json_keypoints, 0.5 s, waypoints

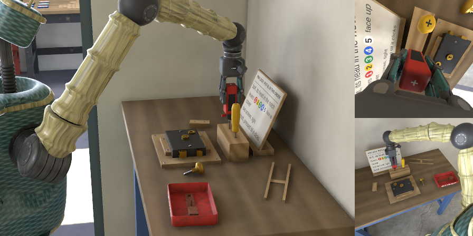R 791 -160 192, -1 1 -100, -92 39 1, 42. Base. Camera -382 -1690 852, 49 79 -36, 85 -53 0
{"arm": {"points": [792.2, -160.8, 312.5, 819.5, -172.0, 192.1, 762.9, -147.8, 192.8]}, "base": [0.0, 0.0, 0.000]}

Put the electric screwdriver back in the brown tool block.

{"arm": {"points": [792.9, -161.2, 297.1, 830.7, -176.5, 176.4, 751.8, -142.8, 177.9]}, "base": [0.3, 0.0, 0.000]}
